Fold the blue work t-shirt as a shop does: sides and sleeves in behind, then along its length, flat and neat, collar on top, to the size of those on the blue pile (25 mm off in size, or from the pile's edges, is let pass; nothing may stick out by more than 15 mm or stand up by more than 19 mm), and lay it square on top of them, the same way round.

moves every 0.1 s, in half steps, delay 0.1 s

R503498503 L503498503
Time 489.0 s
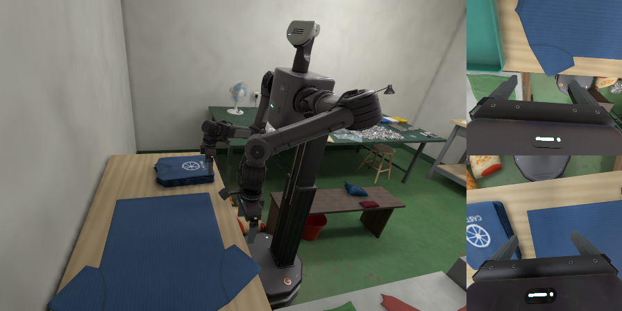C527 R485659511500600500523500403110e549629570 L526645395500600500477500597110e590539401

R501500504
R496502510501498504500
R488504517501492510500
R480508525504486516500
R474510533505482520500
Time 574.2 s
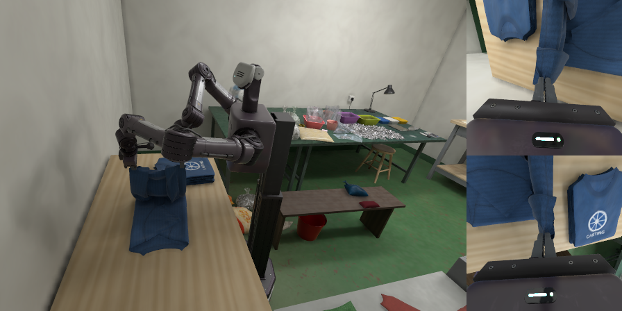C527 R453653498495598521478479595002e467551552 L401653486490590543521544413002e469581413

R502498520500506500500 L499498531500506503500 B502500514
R504500521500508500500 L501498533500506500500 B502500516
R505500523500508500500 L502498534500506500500 B502500517
R504498524500506500500 L501498538500508500500e482494531 B502500518
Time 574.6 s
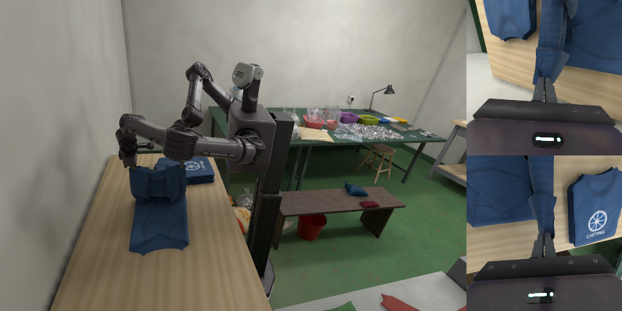C527 R453653498496598520478479595002e463551552 L400653486490590543521544413002e470581414

R505498526500506500500 L501498541500508500500e482492534 B502499519
R504498527500508500500 L501498541500508500500 B503499520
R504498530501510501500 L501498544500508500500 B503499521
R502500528501510501500 L501498547500508500500 B503500522
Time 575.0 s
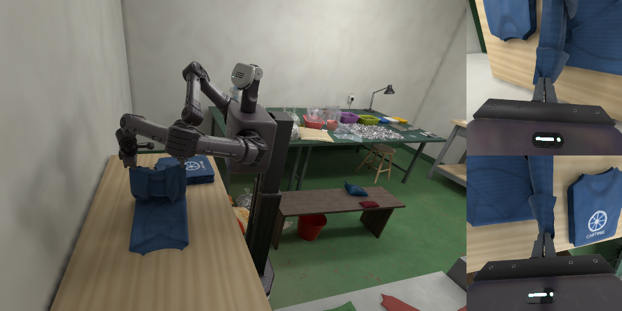C527 R453653499495598521478479595002e459551553 L400653487490590543520544412002e471580416

R504500527500510500500 L501500547500510500500 B503500523
R505498528500508500500 L502498545501510501500 B503500524
R505498531500508500500 L501498547501510501500 B503499524
R505498531500510500500 L502498548500510500500 B503499524
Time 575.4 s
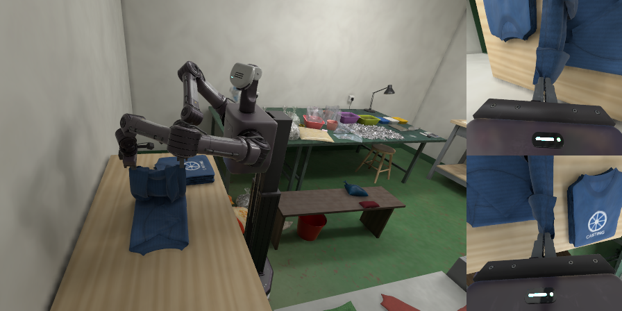C527 R453653499495598520477479595002e453551552 L400653486490590543520544413002e473580418

R505500531500510500500 L500498550500510500500 B503500524
R504500533500510500500 L500498550500508500500 B503500524
R504498530500510500500 L501498547500508500500 B503499523
R505498528501510499500e500496523 L501498547500510500500 B503499523
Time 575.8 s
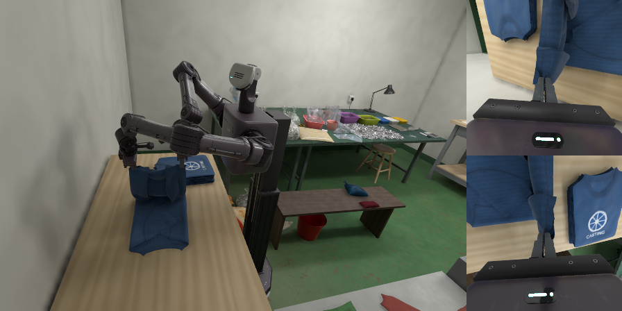C527 R453653499495598520478479595002e447551552 L400653487491590543521544413002e474580421

R504498530501510499500 L501498547500510503500 B503500523
R504498530501510501500 L502500545500510503500 B503500523
R505500526501508501500 L502498542500508500500 B503500523
R504500524500508500500 L502498542500508500500 B502499522
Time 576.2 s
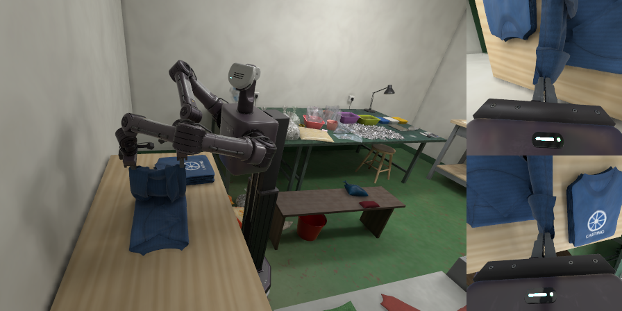C527 R453653499495598521478479595002e443551551 L400653487490590543520544412002e476579423

R505500526500508500500 L501498541500508500500 B502499520
R505498526500508500500 L502498540500508500500 B502500519
R504498524500508500500 L502498537500508500500 B503500518
R504498518500506500500 L502498531501506501500 B503500517
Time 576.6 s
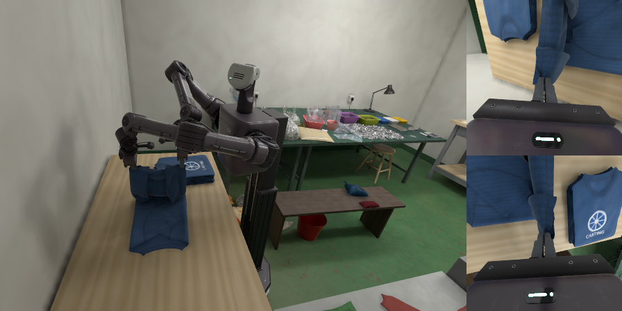C527 R453653499496598520478479595002e439552550 L400653487490590542520543412002e477579426

R503498517500506500500 L499500528501506501500 B502500516
R504500516500506500500 L501500527500506500500 B501500515
R505500517501506501500 L502498526500506500500 B501499513
R505498514 L504496524 B502499512
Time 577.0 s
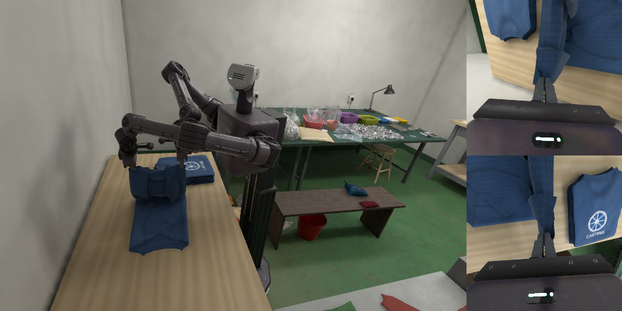C527 R453653499495598521478479595002e435552549 L400653487490590543520544412002e478580428

R504498513500504500500 L502498520500504500500 B502500510
R503498509 L503500514 B501500508
R503498506500502500500 L501498510500502500500 B501500506
R504498504500502500500 L504498507 B501500505
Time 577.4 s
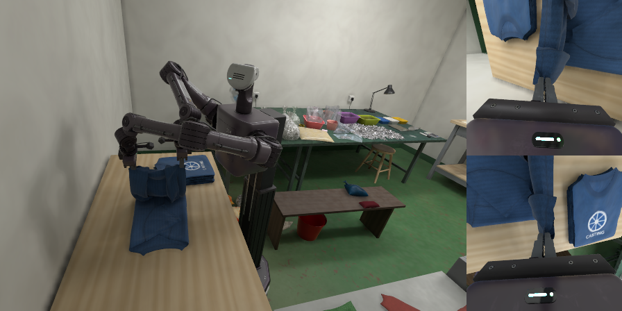C527 R453653499496598520478479595002e433552549 L400653487490590543521544412002e479580429

L506498506 B500500503
R503500503
L503498500
hold
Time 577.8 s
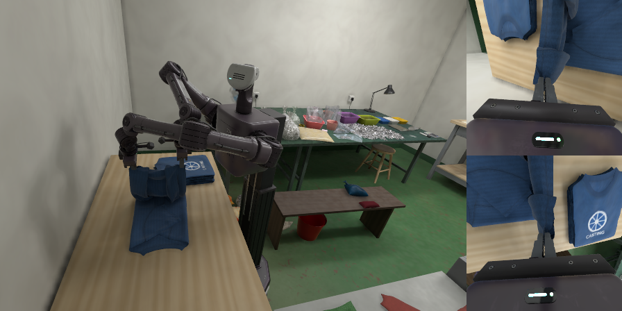C527 R453653499496598520478479595002e433553549 L400653487490590542521544412002e479580429

hold
R503498497
hold
hold
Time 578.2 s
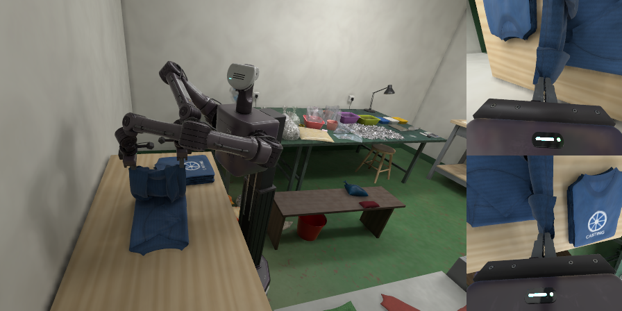C527 R453653499496598520478479595002e433553549 L400653487490590542521544412002e479580429

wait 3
R504500499 L504500499
R507508493 L509508492
R510518487 L514518483501500501500
R513526476499500501500 L517526472
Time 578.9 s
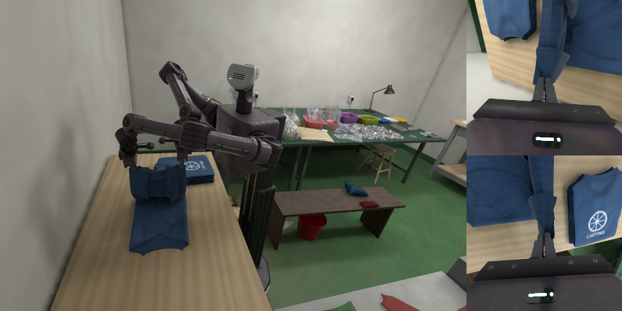C527 R454654498496598520478479595002e433554546 L401654486490590542521544412002e480581426

R512534463 L515534463
R514542456497500500500 L515542455503500500500
R514548451 L515548449
R515552447496500499500 L515552447
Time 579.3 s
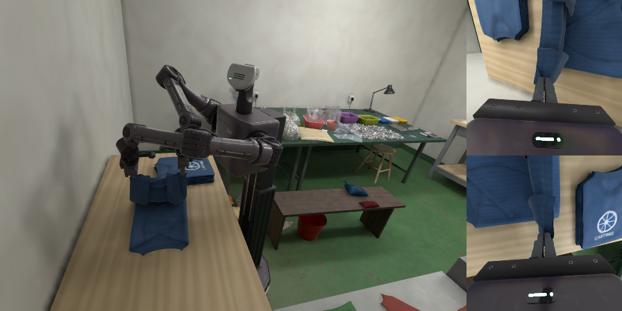C527 R456663490496598519478481595002e431558534 L403663477490589544521545413002e482585419

R517556445 L515554447501500501500
R517556445496500501500e505534434 L517556445
R515554447496500501500e510534438 L517556445
R515554447496500499500e510540441 L517554445501500501500
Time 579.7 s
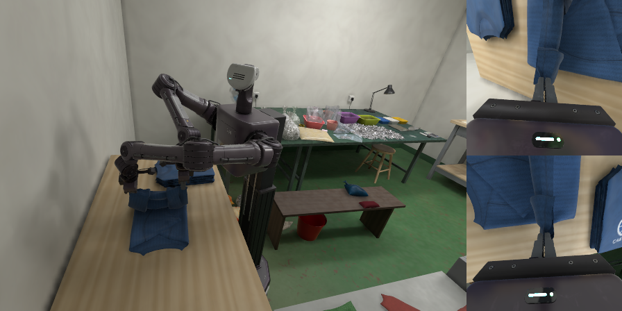C527 R459675478496598517478483596002e432566519 L406675465489589545521546414002e485592411

R515554447496500499500e511544442 L515554447
R515554447e515542444 L515554447
R515554447497500500500 L515556447503500500500
R514554448494500500500 L514552448
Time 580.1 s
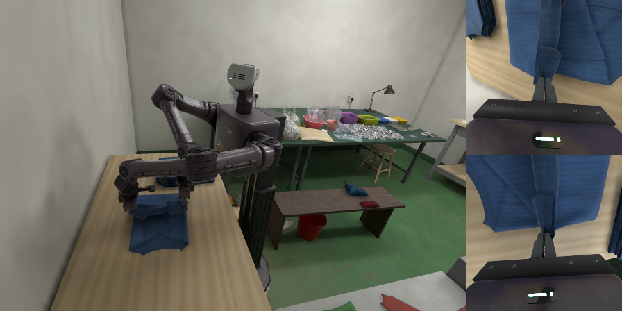C527 R462688466497599515477484596002e436576506 L409687453489588545520547414002e488598407

R514550451 L514550451
R512544455e513552465 L514546454
R512540458496498499500e502566476 L512540458501500501500
R509536463e500562483 L511534462
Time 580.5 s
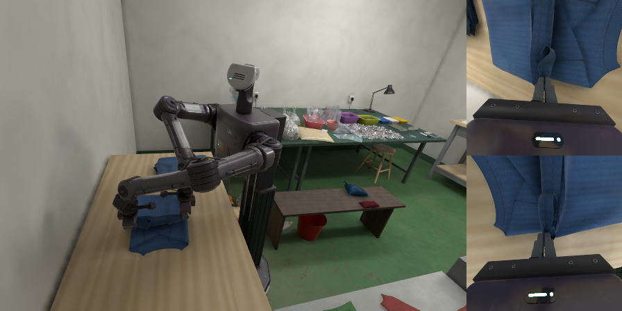C527 R465698455497599513477487596002e439587499 L412699442489588547520548415002e490603404

R508530468494500500500e502554487 L509528469
R508522476e504542490 L509522475501498499500
R506514483e502530493 L507514482
R504510487497500500500 L504510487501500501500
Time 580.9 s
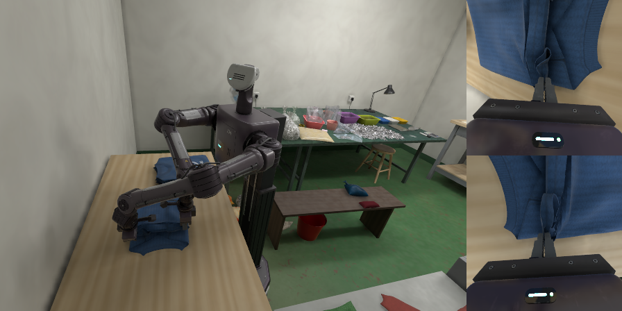C527 R466705448497599510477489597002e439597496 L414705435489587548521549415002e491606403

R503506492496500499500 L503506494
R503504497 L504504499
hold
hold
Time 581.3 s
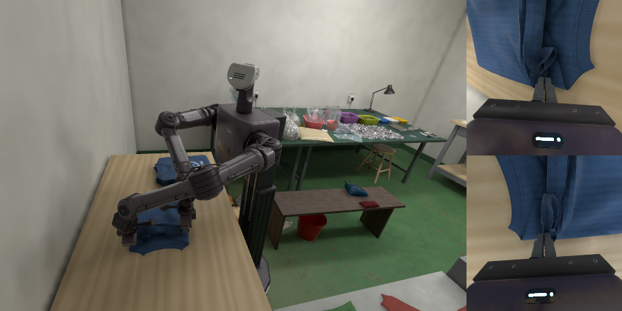C527 R467706446498600509477491597002e440598496 L414706433488587548520550416002e492607403

hold
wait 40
R503494500494500500500 L503494500
R504488496492500500500 L504490496
R506488494490500498500 L507488493503500500500
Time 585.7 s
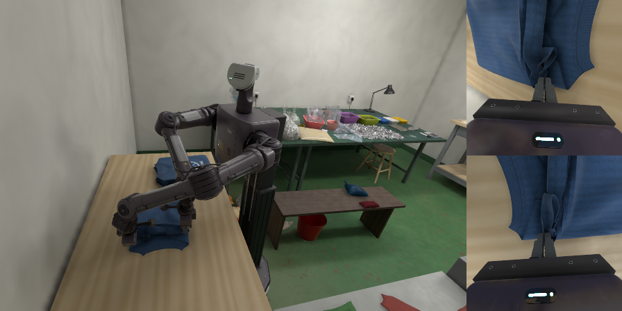C527 R467706445498600506477493597002e438597497 L414706433488587548520550416002e492606402

R507492493492500497500 L509490492504500501500
R509498492493500498500 L510496490504500501500
R509502492496500499500 L509502492504500501500
R506506494496500499500 L506508494503500500500
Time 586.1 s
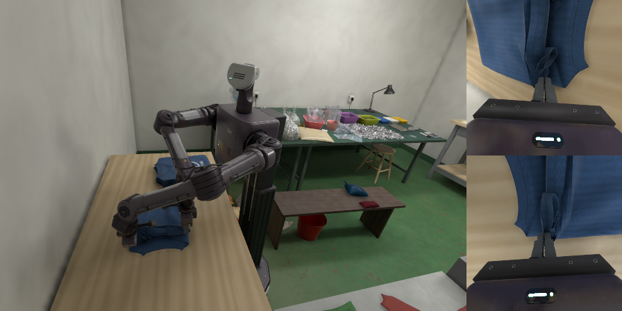C527 R468705443499600501477499597002e438597498 L416704431488585551520552417002e494606400

R503510497 L503510497
R500510500 L501508501
R501506501500500500512 L503506503500500500512
R503502503 L501502504
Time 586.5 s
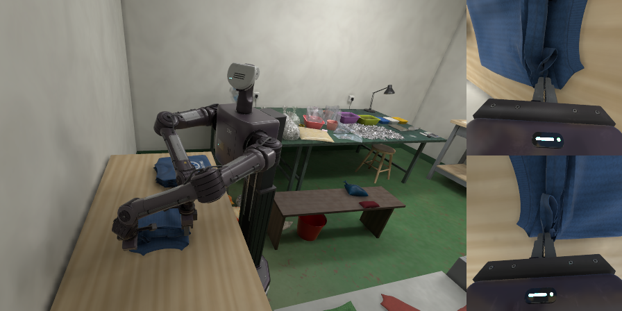C527 R469707442500600500477500597002e438599498 L416707430488585552520553418002e494608401

R503500503500500500524 L503498506500500500524
L501494507
R500500503500500500517 L500494508500500500521
L500496508
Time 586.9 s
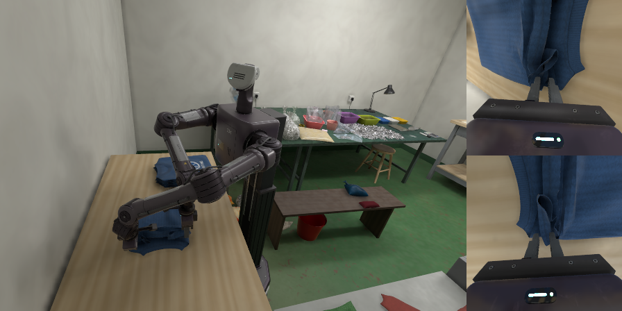C527 R469707442500600500477500597031e438599497 L416706430488585552520553418029e494607401

L501496507
hold
hold
hold
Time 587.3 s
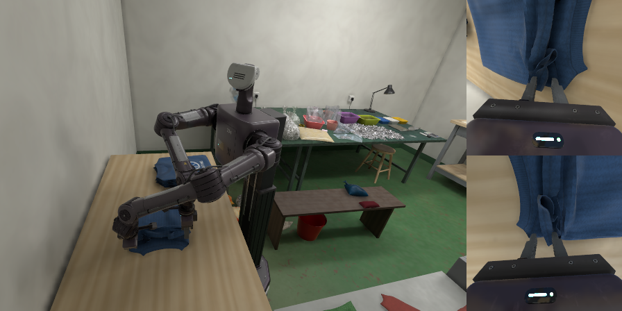C527 R469707442500600500477500597030e438599497 L416706431488585552520553418029e494607401

L500498503
hold
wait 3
R497482506 L506482500493500498500
R491468508500500500490 L507466502487500498490
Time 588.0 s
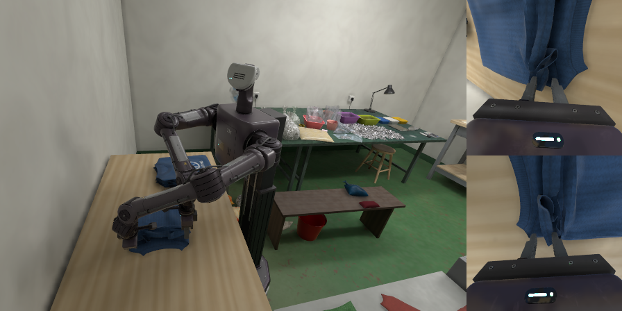C527 R469707442500600500477500597030e437598498 L416706431488585551520553417029e494606401

R486464517 L504462513483500497500
R480470528500500500482 L504470530479500495482
R477482539 L498482544475500494500
R472494546500500500481 L495496552473500492470
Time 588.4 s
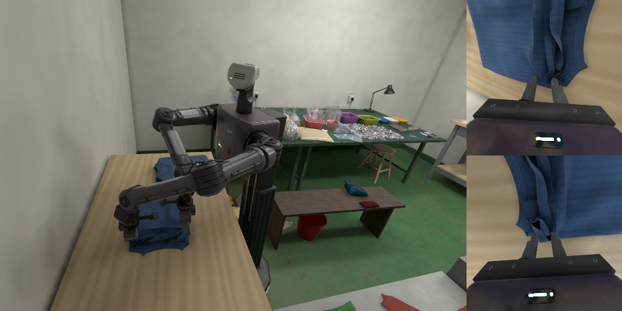C527 R465700446500600500477500597013e433594504 L417699434490592539521540411027e491599403

R474508548 L496510554473500492500
R477518545 L498520549473500495500
R484528535e485510520 L498528538475500494500
R494532525e491512511 L498534527477500494500
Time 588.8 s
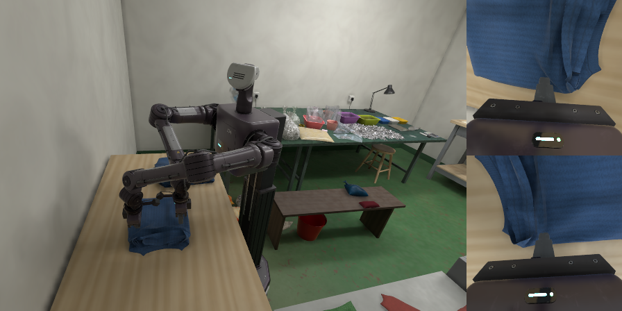C527 R459703456500600500477500597000e428594510 L415702445495598520522521405000e482598415

R498532513e497516503 L500534511482500495500
R501526501 L503528500486500497500e478514538
R504518490 L504518490487500498500
R507510482 L506510483490500498500
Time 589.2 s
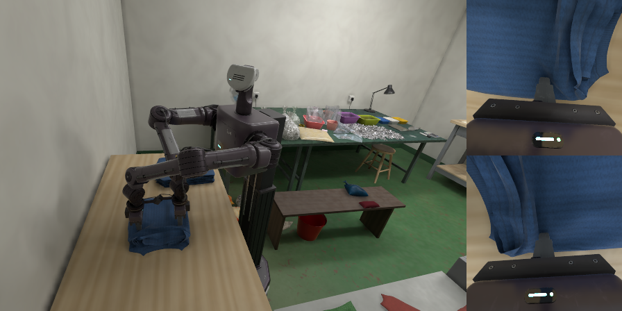C527 R459709458500600500477500597000e428597509 L415709447499600507523507403000e478600423

R509506478 L509506478490500498500
R508500473 L509500472492500500500
R508498470497500500500 L510498470e506512489
R509498469494500500500e510508487 L510500470499500499500e509516483
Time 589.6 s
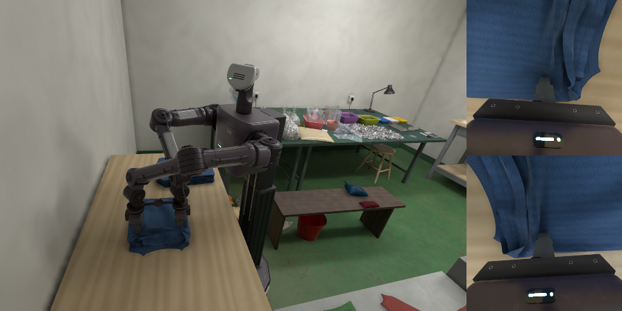C527 R460710452500600500477500597000e431598505 L416710442499600500523500403000e479601422

R509500469494500500500 L512502469
R510500470496500499500 L510500470
R508496470493500498500 L506494469
R509498472490500498500 L510500470
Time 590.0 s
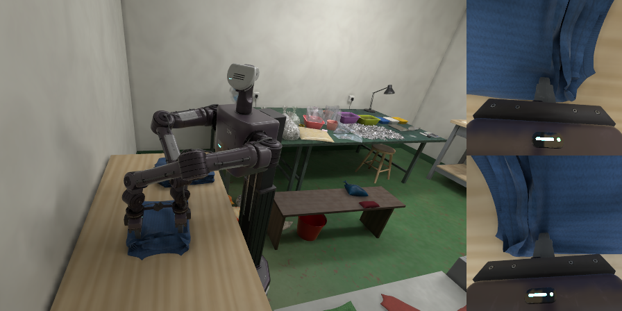C527 R462710445501600497477503597000e433600503 L418710435500600500523500403000e481601418

R508498470490500498500 L509498472
R508498470490500498500 L510498470
R509498469489500497500 L510500470e512516483
R509500472487500496500 L509500469
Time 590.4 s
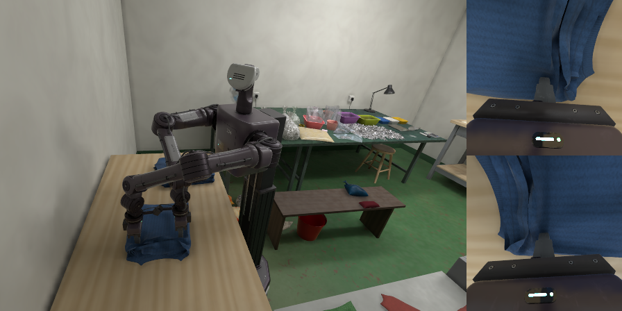C527 R463710439502599489477511597000e433602502 L420710428500600500523500403000e483602413

R509500472486500497500 L509500469
R509498472486500497500 L509498472
R509498472486500497500 L509500475
R506496472487502498500 L509498472
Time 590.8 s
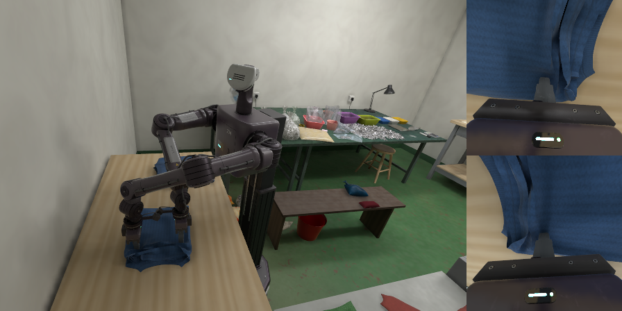C527 R465710432505598480477521595000e433604503 L421711421500600500523500403000e485602410

R506492475489500497500 L509492472
R508486476489500497500e501496496 L508486476
R506474480492500500500e500488500 L506474480
R506460486494500500500e497482503 L506460486
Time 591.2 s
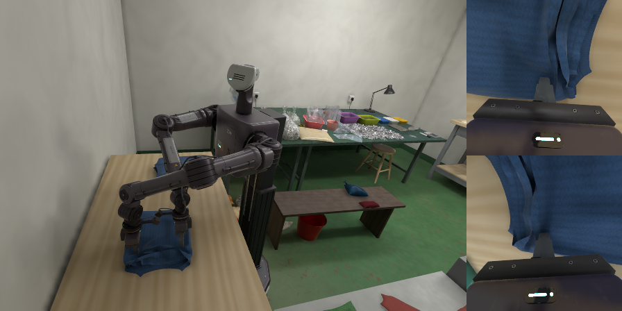C527 R466708426507596472478529593000e433603503 L423709415500600500523500403000e488600407

R503448494 L504448493
R501446501 L503444500
R500464503 L501464504
hold
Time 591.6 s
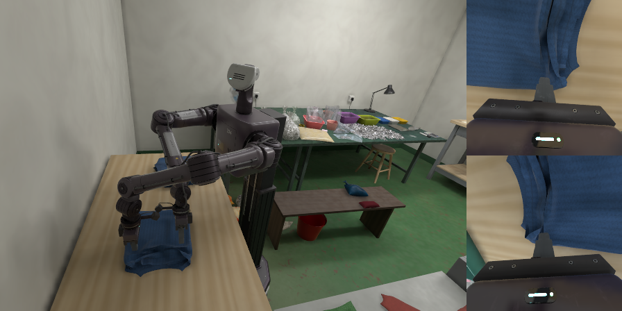C527 R467698424507595470478531593000e431597505 L423698413500600500523500403000e490594405

R501498501
L501498501
R501498501
hold
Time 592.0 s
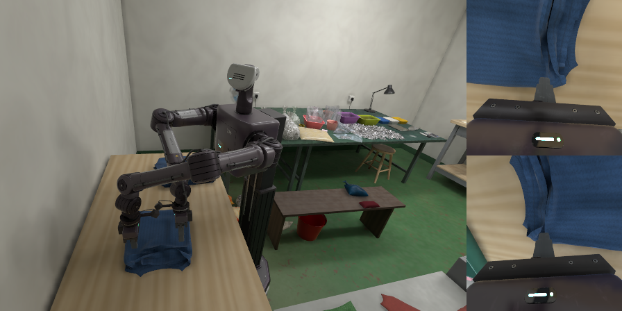C527 R467697424507595470478531593000e432597504 L423698414500600500523500403000e490594405

R500498506
R498496516
R497494528503500500510
R495492544507500502508
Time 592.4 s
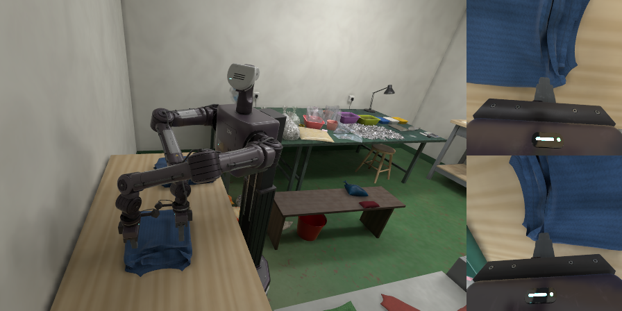C527 R466697426507595470478530593000e430597506 L423698413500600500523500403000e490594405

R495490558507500502512
R495490566507500502500
R490490571510500502517e484480529 L503498503
R492492572510500502500e484476532 L508500506
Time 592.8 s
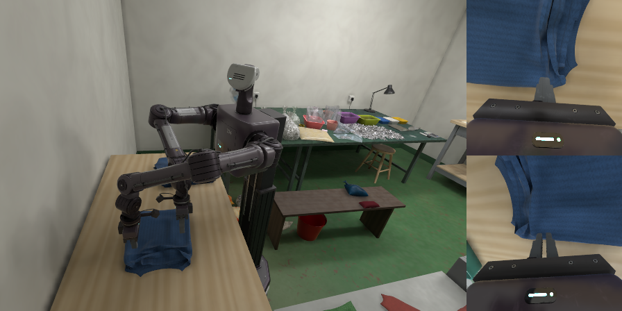C527 R465695438506597476478525594011e426593513 L423698414500600500523500403000e490594405

R492494572510500502505e485486531 L517500506
R492498572511500503500e485490531 L525502506
R492498572510500504506 L532502508
R490500573508500503500 L537504509
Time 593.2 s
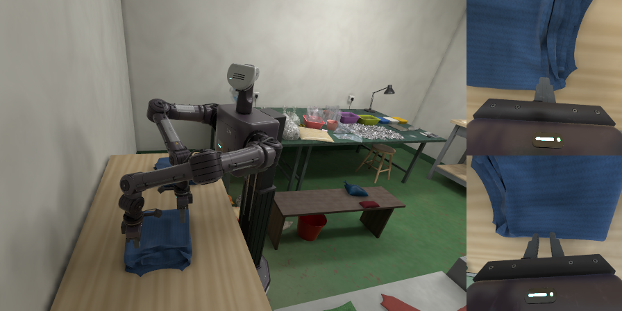C527 R463694454504599483477517596028e423590520 L427699415500600500523500403000e493593402

R489502572510500502505 L541504511
R489502572510500502500 L541506511
R490502571510500502505 L541506511
R492504572510500502500e492488532 L541506511
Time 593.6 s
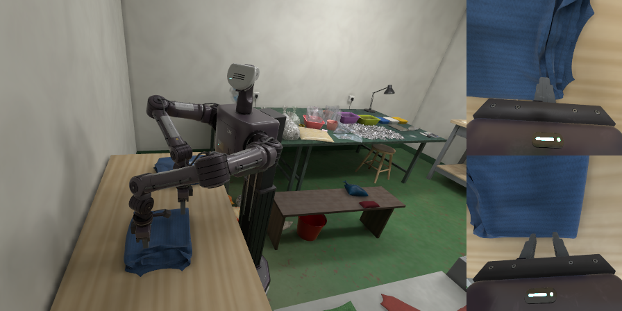C527 R460694470502599490477510597038e420588529 L435700416500600500523500403000e498593397

R490504571511500503505 L539504509
R490506565510500502500 L538504508
R492506558507500502500 L534504506
R494506545507500502500 L525502506
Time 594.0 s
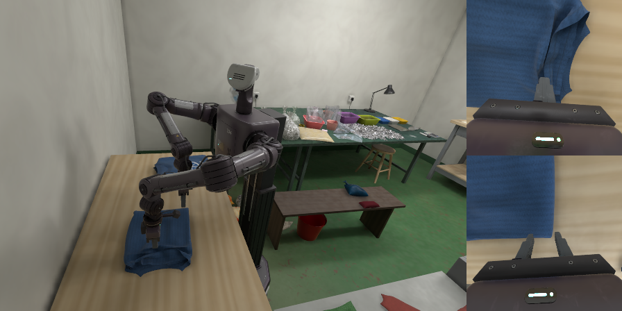C527 R457696484501600497477503597043e418587536 L443701418500600500523500403000e503593394

R497504531 L518500507
R500502517 L511500503
R500500506501500501503
hold
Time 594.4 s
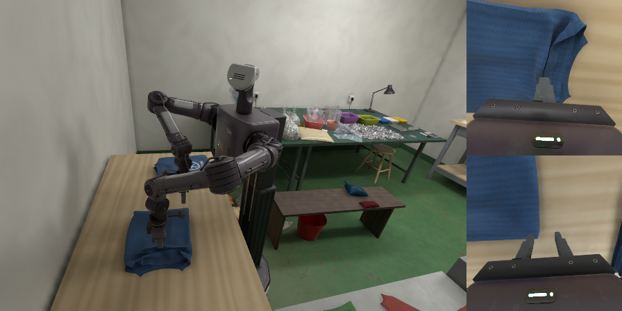C527 R457697490500600499477501597043e418587538 L447702419500600500523500403000e504593393

hold
hold
hold
hold
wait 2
